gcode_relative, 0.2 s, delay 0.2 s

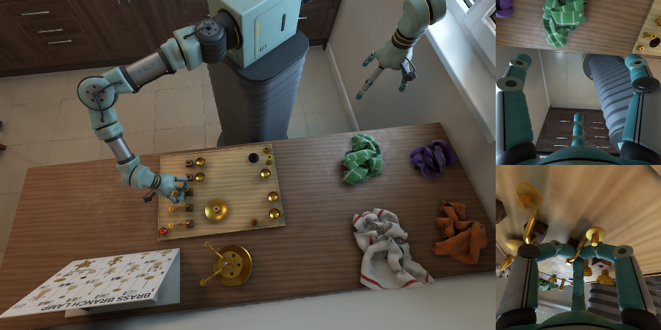R 202 -577 40, 25 36 -90, -82 57 0, 9, tips 0 -15 133, 9 6 134, -10 6 133. L 471 113 397, 0 0 -100, 0 -100 0, 142, tips 0 82 147, 71 -41 147, -71 -41 147. Base. Camera 623 -553 1010, -31 25 -92, 66 75 -2

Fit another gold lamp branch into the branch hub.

T1 G91 G1 X0.0 Y0.1 Z0.3 A0.0 B0.0 C0.0 S0.0
T1 M100 (thumb) 0.0 7.1 -2.6
T1 M100 (index) -7.8 -4.9 -3.5
T1 M100 (middle) -0.2 -0.1 -3.5
